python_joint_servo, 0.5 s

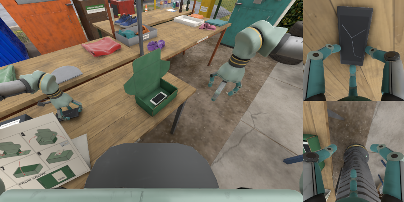R joints 110 56 -106 104 -113 107 -7, 476 -319 1000, 0 0 -100, -94 -34 1, 93, tips 0 -54 146, 48 27 146, -47 27 146. L joints 95 64 -119 85 -108 78 49, 479 479 824, 0 0 -100, 63 78 0, 65, tips 0 40 146, 40 -21 146, -30 -20 145. Torso joints 347. Base. Head 0 50. Camera 104 2 1377, 64 0 -77, 0 -100 0
right.servo_j([1.923, 0.969, -1.855, 1.815, -1.969, 1.860, -0.127])
right.gripper.move(0.093)
right.move_thumb(0.000, -0.054, 0.146)
right.move_index(0.048, 0.027, 0.146)
right.move_middle(-0.047, 0.027, 0.146)
left.servo_j([1.658, 1.120, -2.068, 1.486, -1.884, 1.364, 0.852])
left.gripper.move(0.065)
left.move_thumb(0.000, 0.040, 0.146)
left.move_index(0.040, -0.021, 0.146)
left.move_middle(-0.030, -0.020, 0.145)
torso.move(0.347)
base.move(0.000, 0.000, 0.000)
head.move(0.001, 0.872)

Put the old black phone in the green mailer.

right.servo_j([1.923, 0.969, -1.855, 1.814, -1.969, 1.860, -0.127])
right.move_index(0.047, 0.027, 0.146)
left.servo_j([1.751, 1.058, -2.025, 1.738, -1.971, 1.497, 1.158])
left.gripper.move(0.045)
left.move_thumb(0.000, 0.016, 0.138)
left.move_index(0.010, 0.002, 0.133)
left.move_middle(-0.014, -0.006, 0.139)
